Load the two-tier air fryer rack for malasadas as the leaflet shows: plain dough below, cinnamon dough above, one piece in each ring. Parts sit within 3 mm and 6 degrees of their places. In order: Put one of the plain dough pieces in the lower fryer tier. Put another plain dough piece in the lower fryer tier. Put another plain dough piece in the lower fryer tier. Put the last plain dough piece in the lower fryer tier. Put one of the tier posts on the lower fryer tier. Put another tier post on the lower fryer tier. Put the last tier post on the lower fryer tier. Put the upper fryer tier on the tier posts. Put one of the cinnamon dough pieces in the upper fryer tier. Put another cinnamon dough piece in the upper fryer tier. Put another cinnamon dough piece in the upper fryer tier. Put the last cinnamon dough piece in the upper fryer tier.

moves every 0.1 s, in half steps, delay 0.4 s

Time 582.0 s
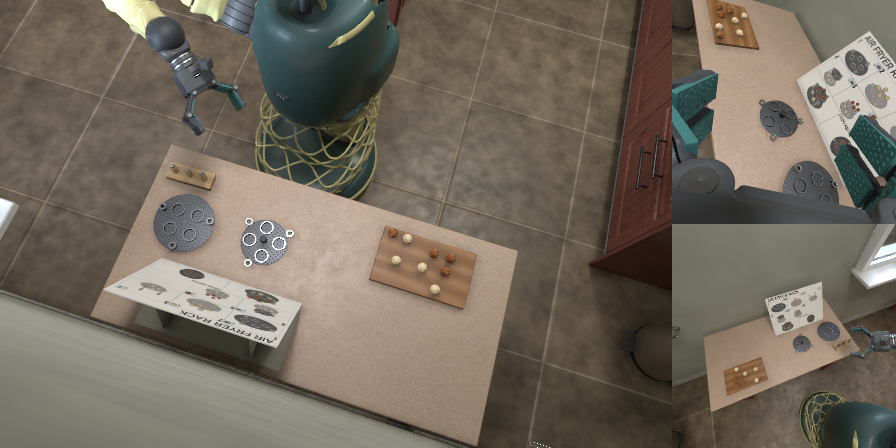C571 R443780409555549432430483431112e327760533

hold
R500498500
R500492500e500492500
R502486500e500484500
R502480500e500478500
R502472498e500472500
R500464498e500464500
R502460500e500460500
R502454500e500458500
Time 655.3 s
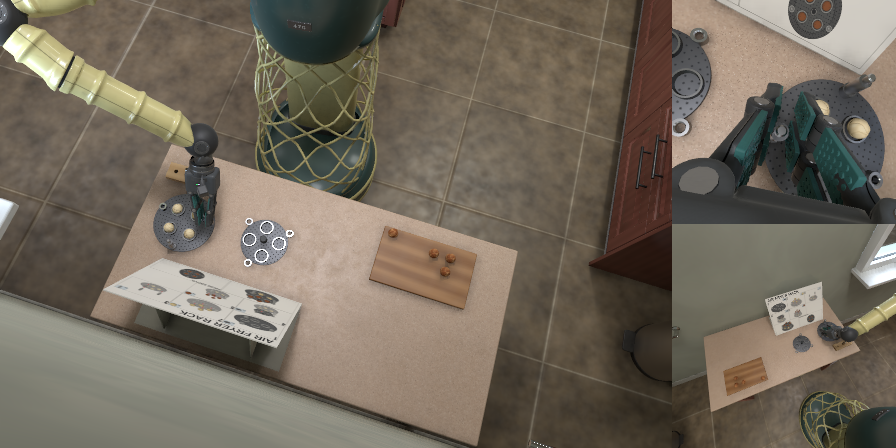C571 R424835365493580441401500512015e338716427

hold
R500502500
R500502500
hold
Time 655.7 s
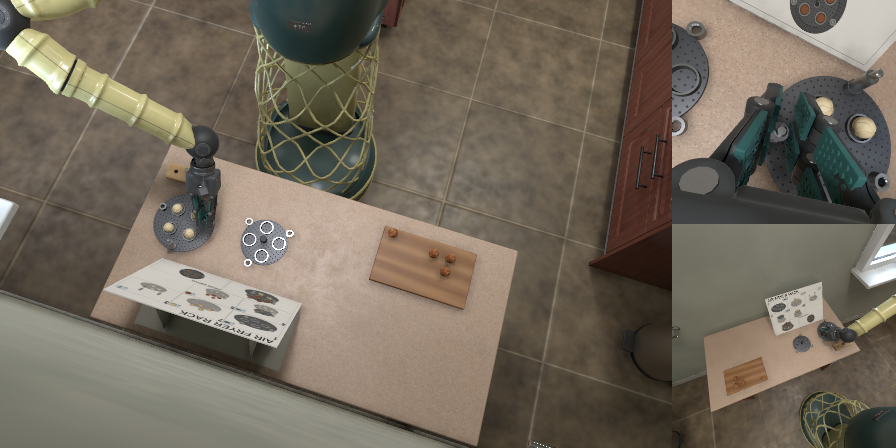C571 R424839365493580441401500512015e338718426

R500502500500500500513
hold
hold
hold
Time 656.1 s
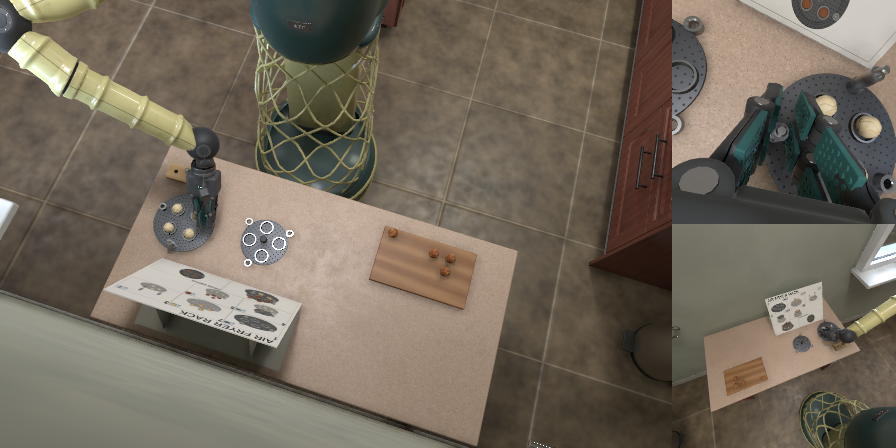C571 R424840365493580440401500512015e338720426

R502498500
hold
hold
R500480500
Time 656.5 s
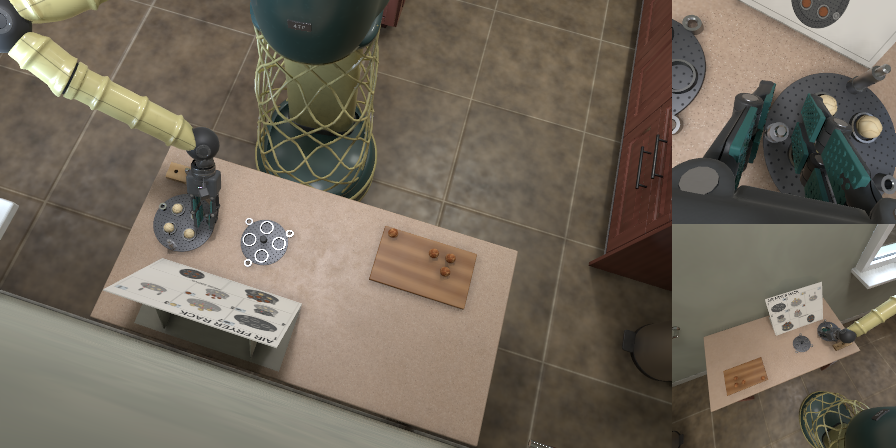C571 R424841365493580440401500512029e338720426

R500456502
R493438517498496500500
R484436538496492501500
R469456563492486500500
R459480583490482500500
R453498592490478500500
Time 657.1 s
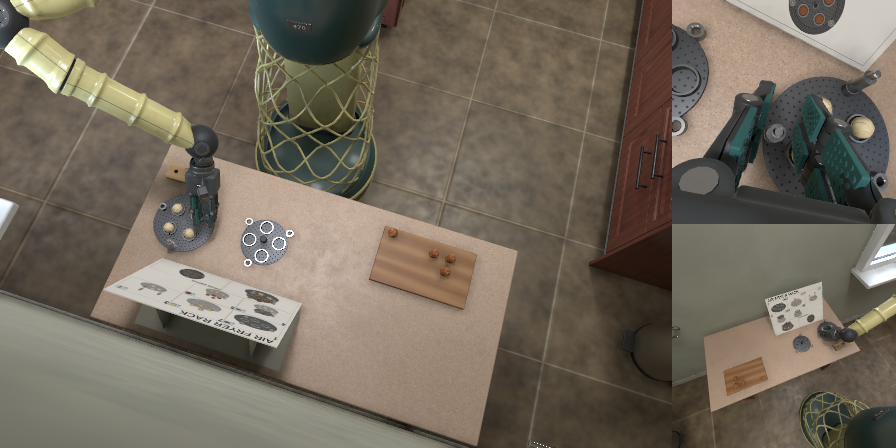C571 R423836365493580440401500512029e337717428

R455504591490478500500e435520638
R460510586490480500500e446522638
R466514579490480500500e456526636
R476520558492484498500e470526606
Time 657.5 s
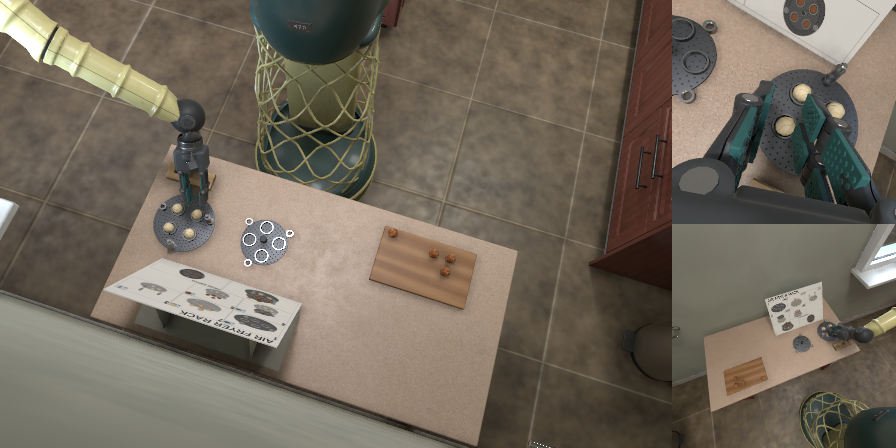C571 R417826378499577436400500502029e325713447

R485520536496490499500
R493516515498496500500
R499506504
hold
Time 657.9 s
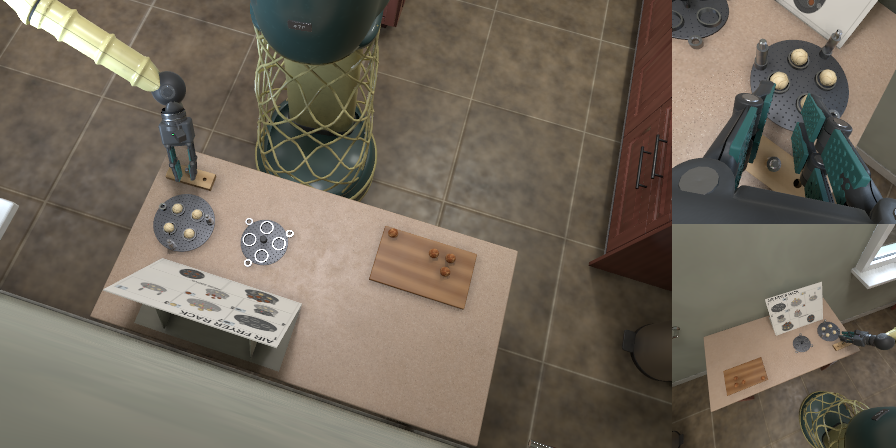C571 R408828396509571430401500486029e313719477

hold
R500520500
R500540498
R500544498
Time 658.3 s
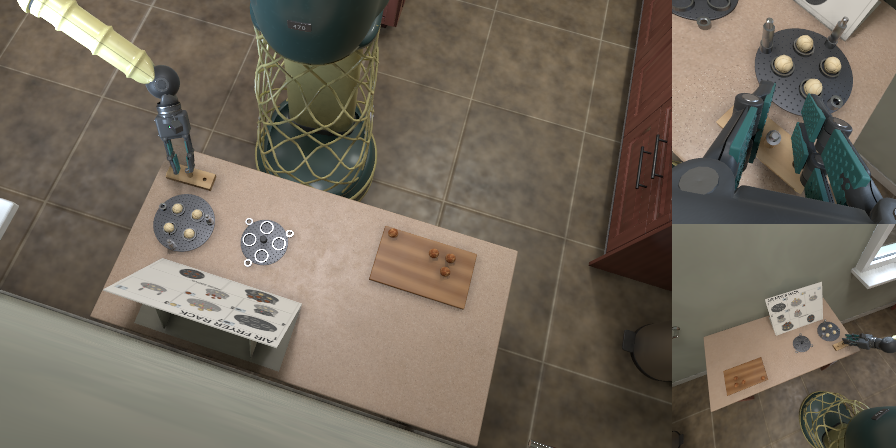C571 R406831401513569429402500482029e311723487

R500538500
R502522502
hold
hold
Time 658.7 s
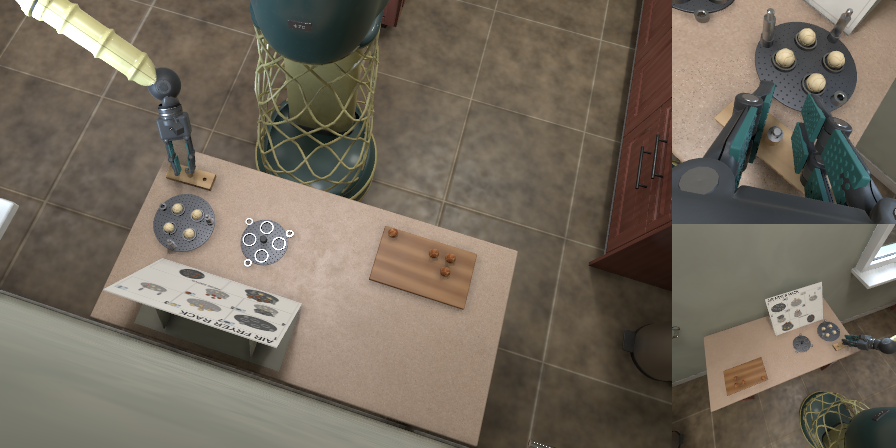C571 R406836401513569429402500482029e311725484

R502498498500498500480
hold
R500500500
hold
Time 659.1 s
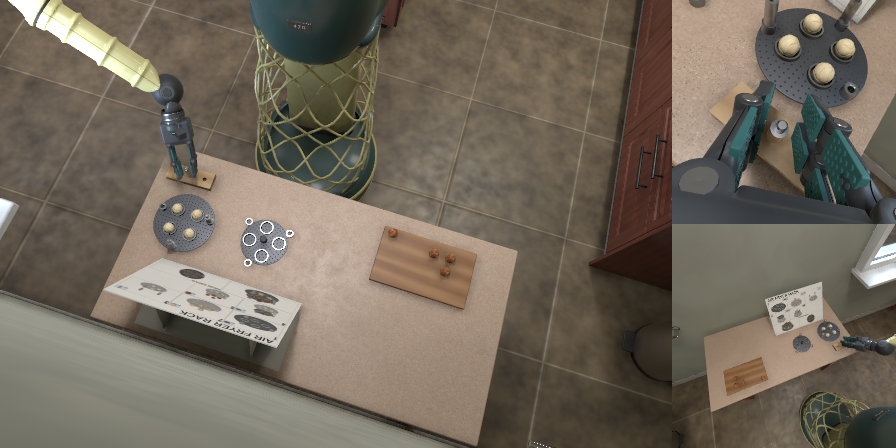C571 R406841401513569429402500482029e312727480

R500498500
R500484500
R500470500
R502468500
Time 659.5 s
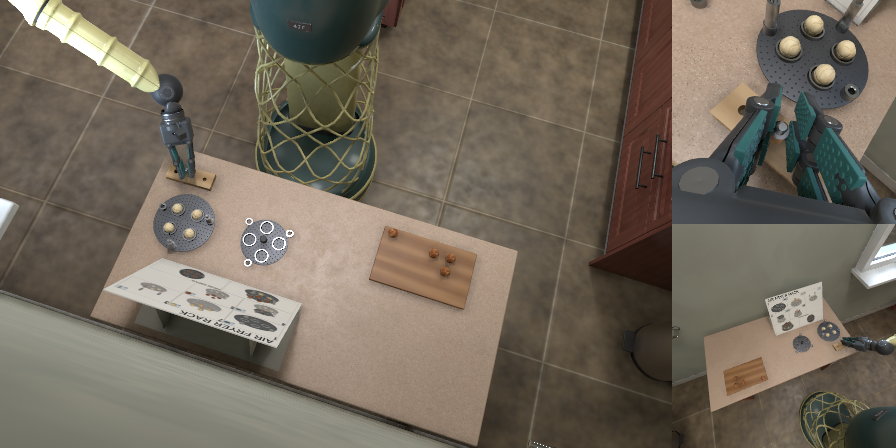C571 R406841401514569429402500481016e312727480

R504472501
R502482498
hold
hold
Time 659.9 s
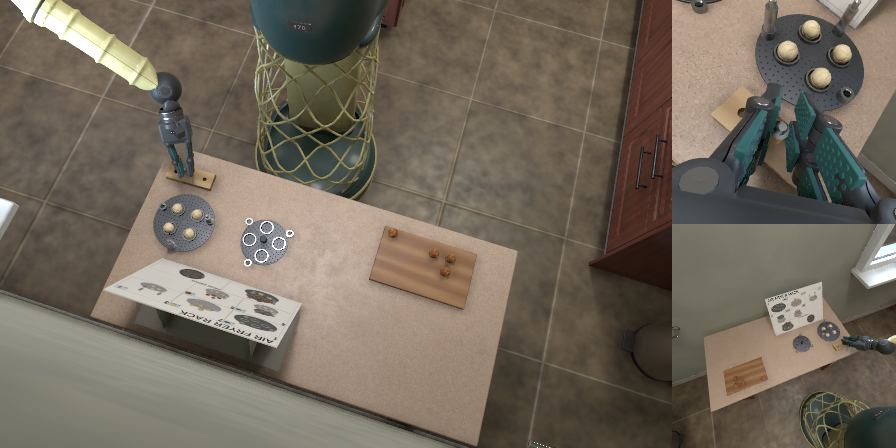C571 R406838401514569429402500481016e311726483

hold
R495490493500504500500
R489480482500508500500
R480482467500516500500
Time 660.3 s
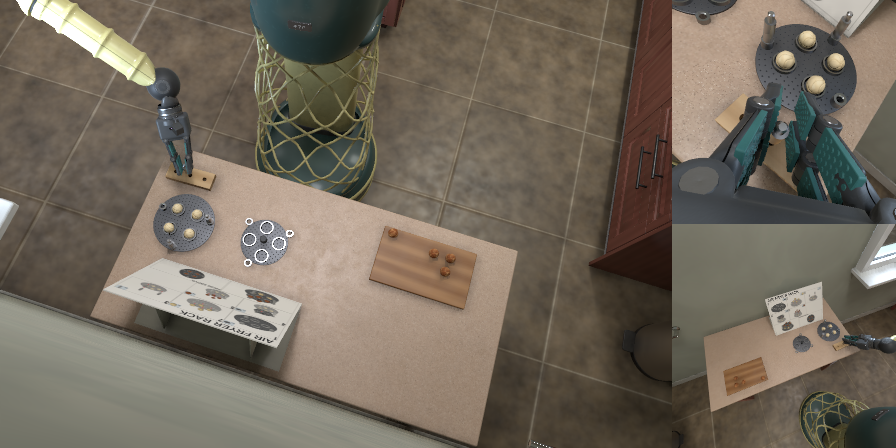C571 R406834401514569429402500481016e311724485

R470490455500524502500
R466498448500530502500
R464500446500532500500
R464502446500532500500
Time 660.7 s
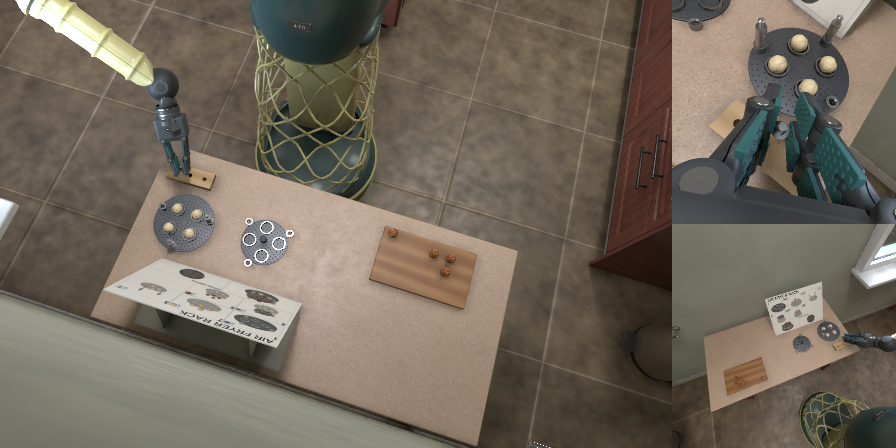C571 R404831398511569429401500485016e311723486

R464506448500532502500
R467510452500532502500e519494435
R472512458500528500500e520494441
R480516469500520500500e517504455
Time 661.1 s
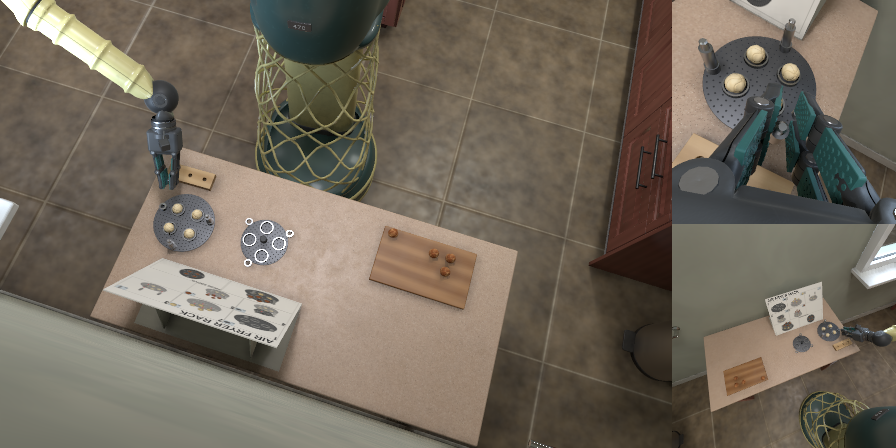C571 R396831387495569428400500507016e313721476

R489516484500514500500
R497508495
hold
hold
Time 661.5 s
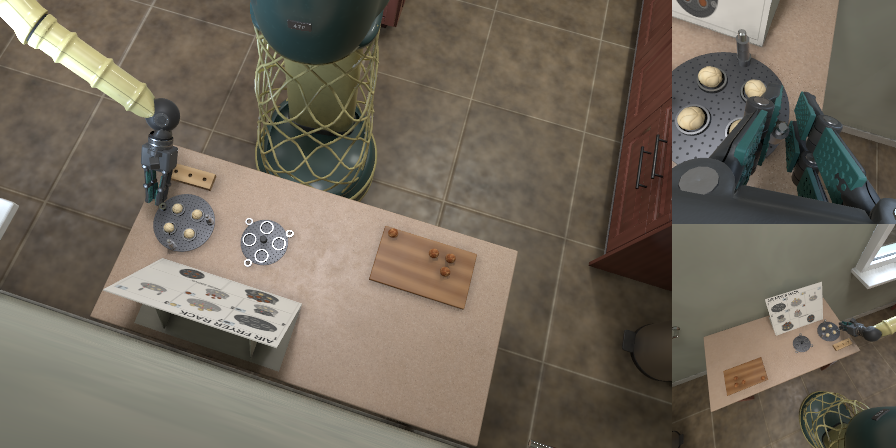C571 R389833377480569431404500529016e317720463

R502510502
R502522502
R502526502
R500522500
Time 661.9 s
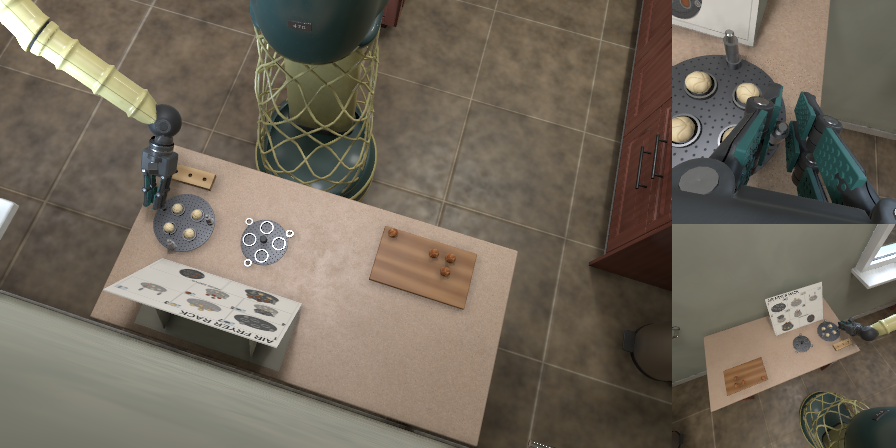C571 R388835376477569432406500533016e319721459

R502512500
hold
hold
R500502500502500500513
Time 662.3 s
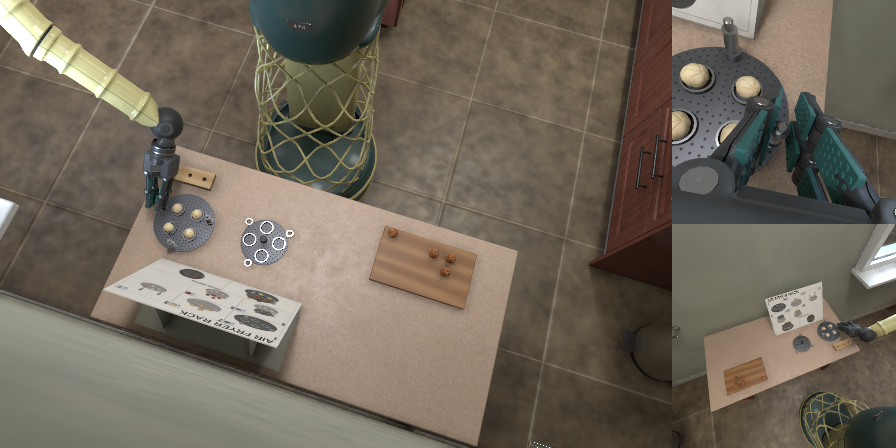C571 R388839376477569432406500533016e319723457

hold
hold
hold
hold
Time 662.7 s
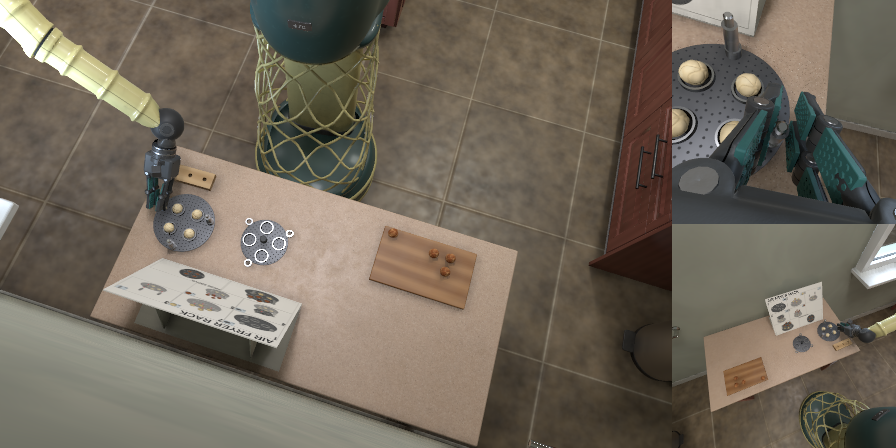C571 R389840376476569432406500533016e320724456

hold
R500478500
R502456500
R509432498
R520420494500502500500
R548436483504510499500
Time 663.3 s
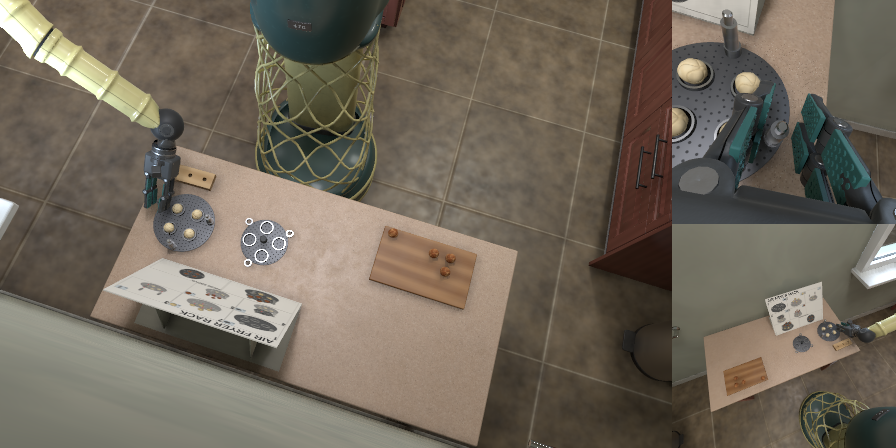C571 R388840376476570432406500533029e320724456

R577464471509516498505
R595490464511518496500
R601506465511520496500
R598510469509520496500
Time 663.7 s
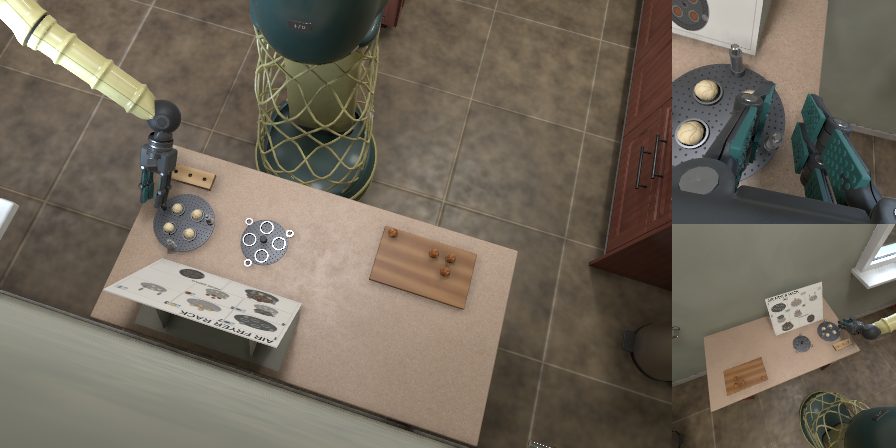C571 R390827376476570432406500533029e318717461

R598512471509520494500
R598512469509520494500
R599512467509520494500
R598512469509518494500
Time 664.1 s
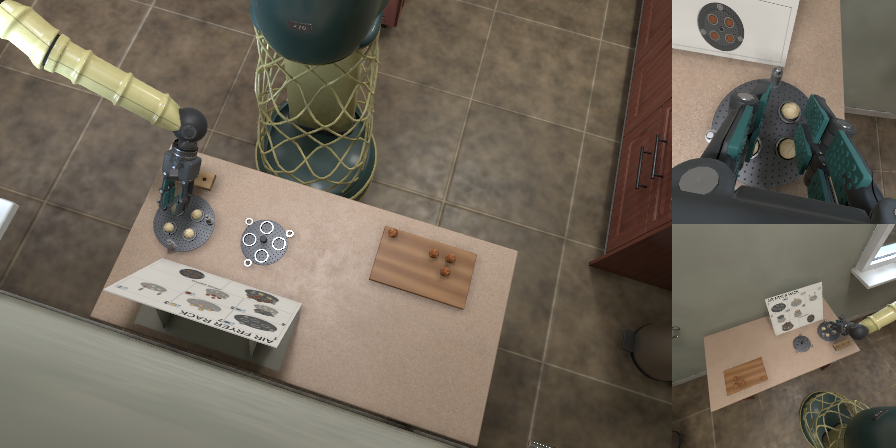C571 R409823369470575441411500545034e332712435

R596514470510518492500
R596514468508520491500
R594518468508520491500
R588526471508518491500
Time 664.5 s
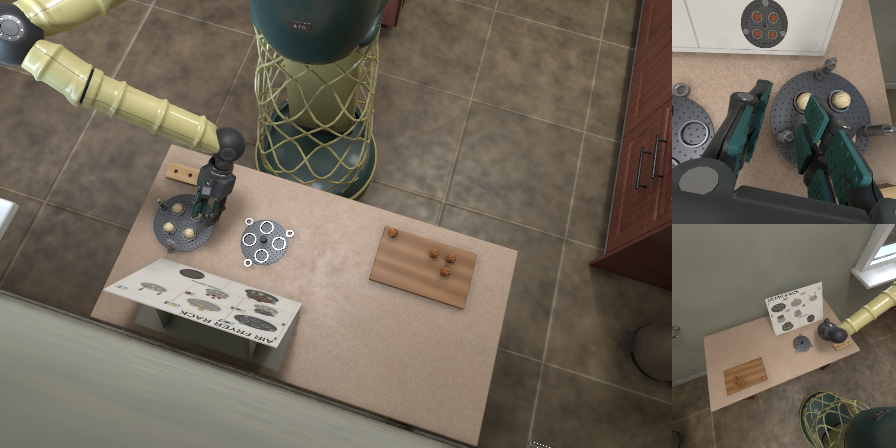C571 R430826362465580452419500559034e351715412

R574534476506516493500
R547538487505512495500
R524534495503508495500
R507520497
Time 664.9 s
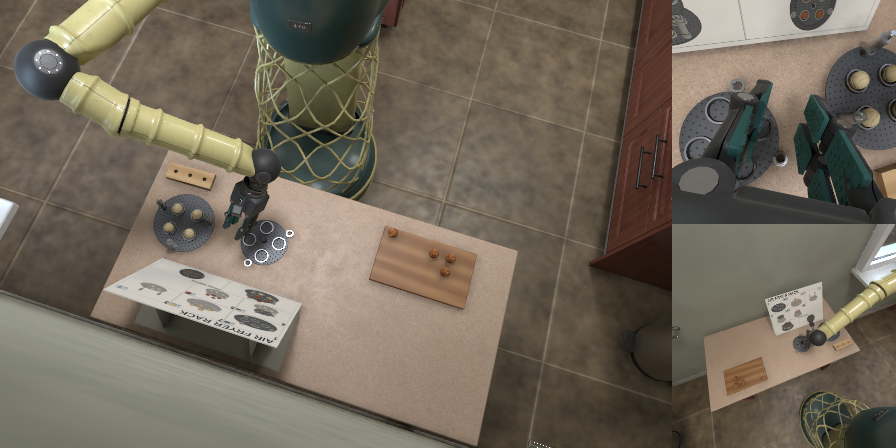C571 R450830355463585463429500570034e370721397

R500506500
hold
hold
R500516502
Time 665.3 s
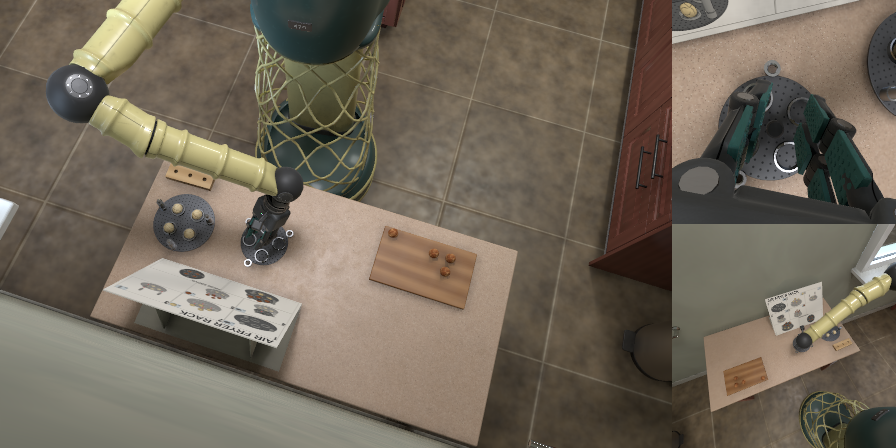C571 R462837352463588470436499577034e380729391

R500532502
R500536502
R500528500
R502516502
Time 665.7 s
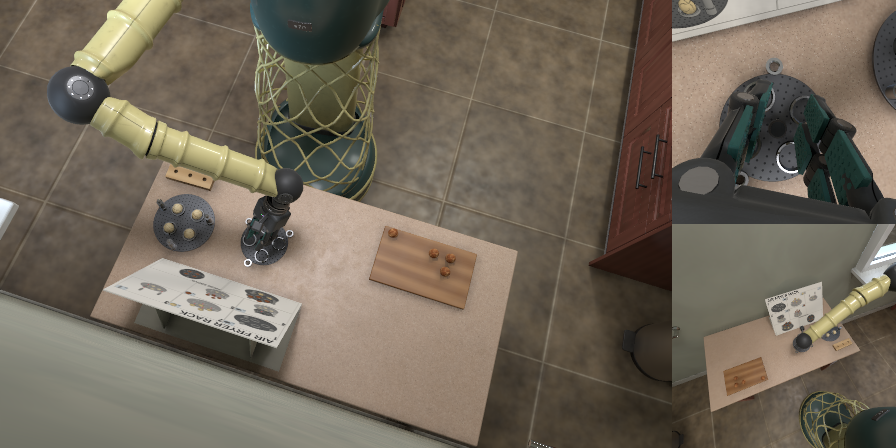C571 R462838352464588470436500577034e380729391

hold
hold
R500500500500500500475
hold
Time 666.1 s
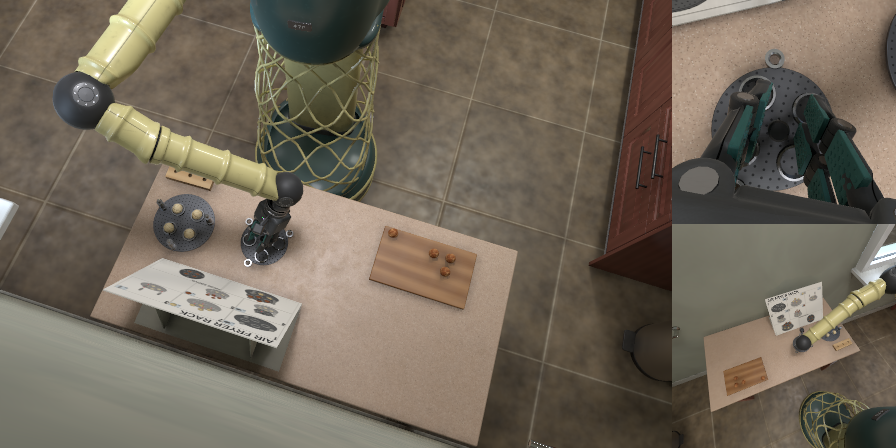C571 R462845352464588470436500577034e381734390

hold
hold
R500496500
R500486500
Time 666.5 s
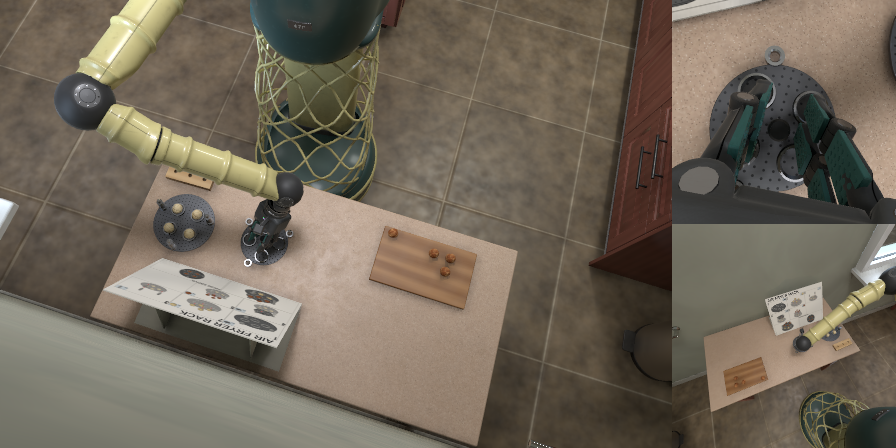C571 R462846352464588470436500577033e381734390

R500474498
R502468500
R502472502
R500482500
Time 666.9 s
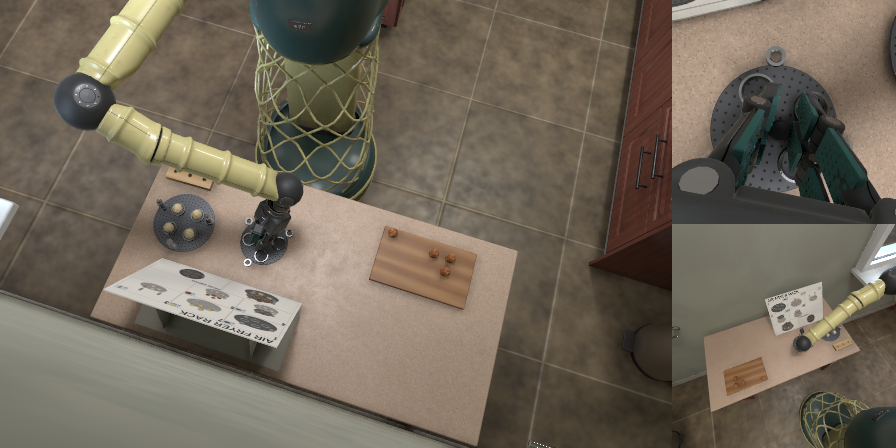C571 R462846352464588470436500577019e381734390

hold
hold
hold
R502478500
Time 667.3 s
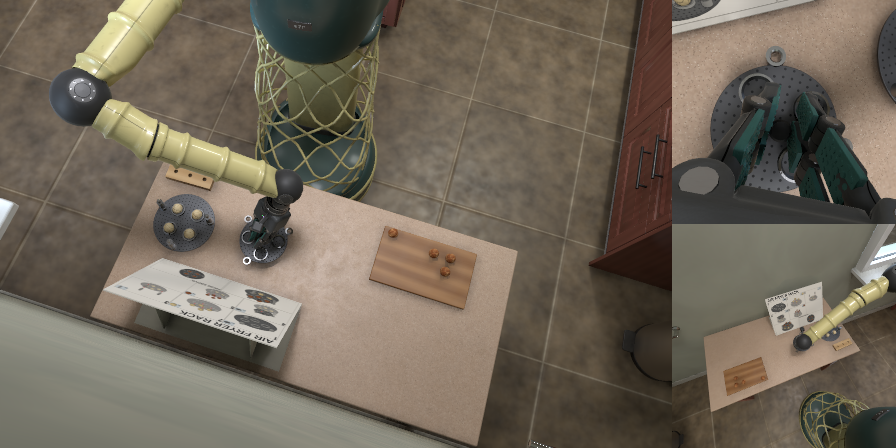C571 R462840352464588470436500577019e380731391

R498456502
R480446506500494500500
R465448509500486500500
R464462509500476500500
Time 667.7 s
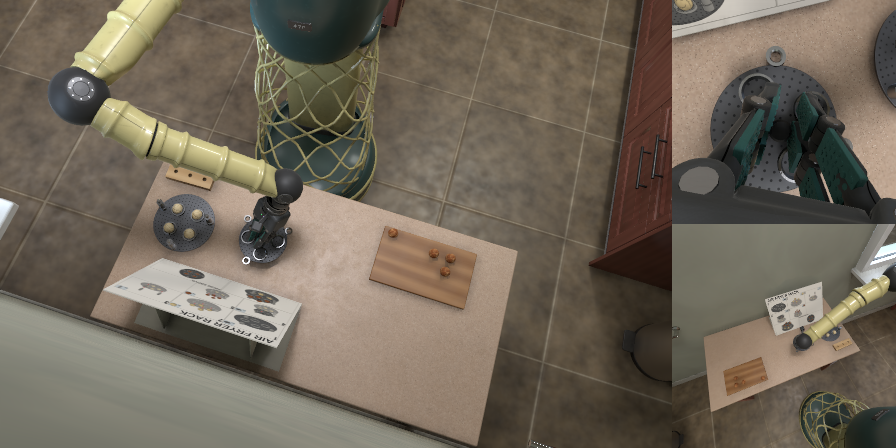C571 R462839352464588470436500577019e380730391

R468478506500468500500
R472488507500464500500
R473488505500464500500
R470492508500464500500
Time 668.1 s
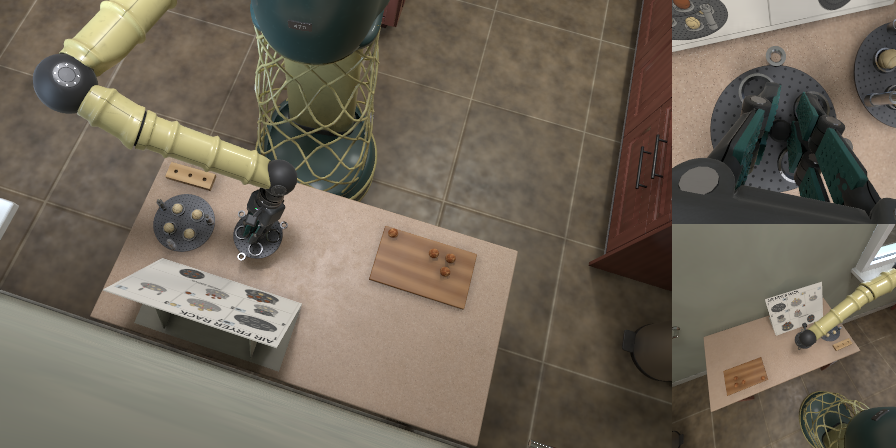C571 R458829353466588468432500573019e374722394

R470492508500464500500
R470492508500464500500
R472492507500464500500
R470494506500464500500
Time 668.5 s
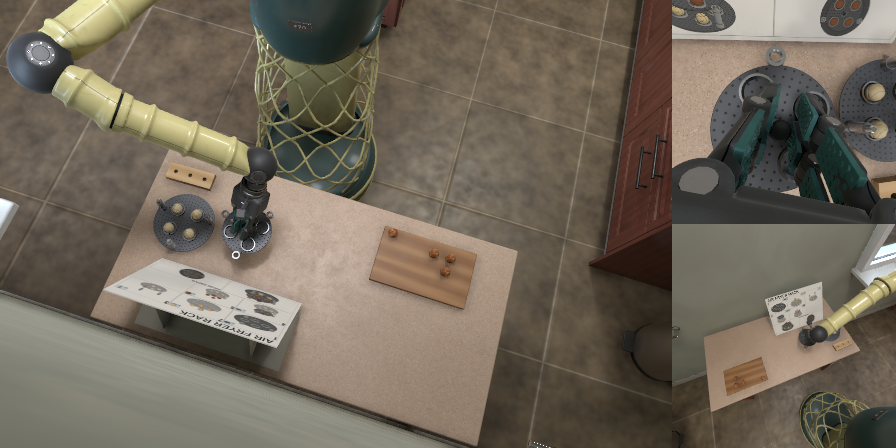C571 R451826354475588460416500553019e364717402

R470496508500464500500
R470496508500464500500
R470496508500464500500e453490552
R470496508500464500500
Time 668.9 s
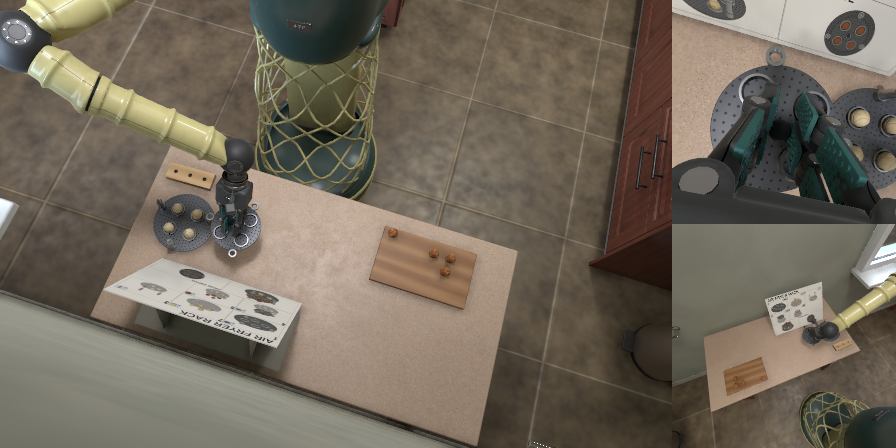C571 R445824356487588455404500528019e353713411

R470496508500464500500
R470498508500464500500
R470498508500464500500
R470498508500464500500
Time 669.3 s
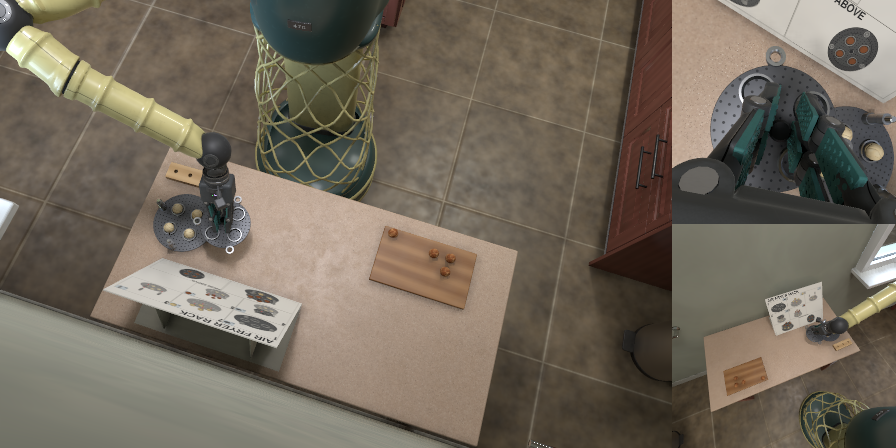C571 R438824357500588453400500501019e343710422

R468498508502464500500
R470498508502464500500
R470498508500464500500e500456522
R470498508500464502500e510448512
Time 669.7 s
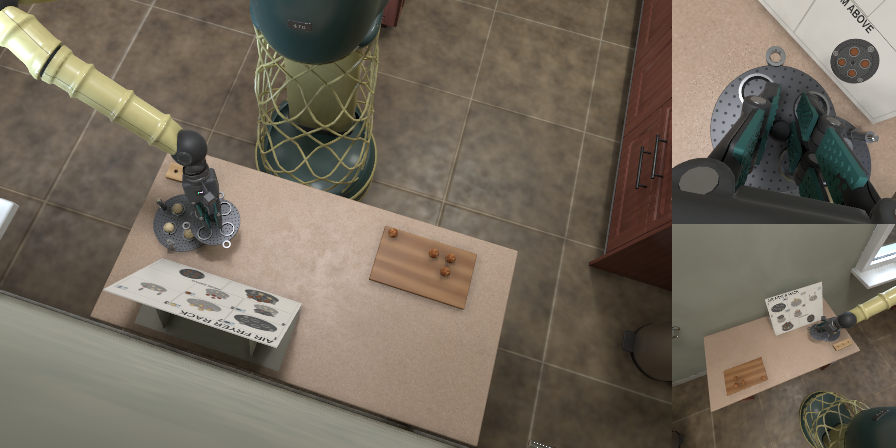C571 R431824359513588454404500473019e336706432

R470498508500464502500e529432496
R474498505500468500500e544424482
R479498504502474500500e547430479
R481498504500478502500
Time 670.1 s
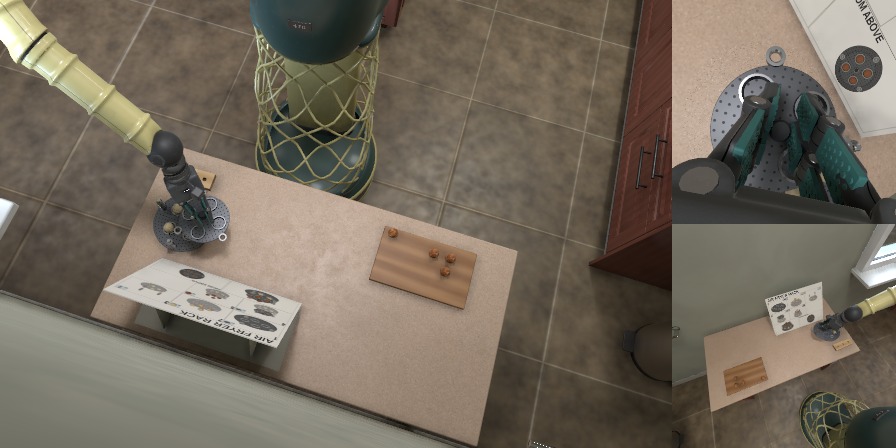C571 R424824361525588460415501448019e334698438

R479498502499478504500e504488503
R479500504499476504500e463530529
R478502506500476500500e439560549
R476504507500472500500e429582559
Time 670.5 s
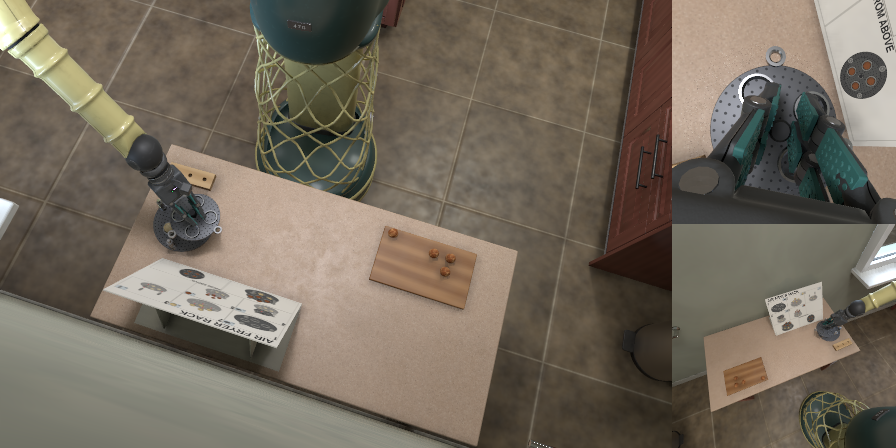C571 R419824362534588467430501429019e341684436

R474504509500466500500e433588560
R472504509500466500500
R474506509500468500500
R480508506498474500500
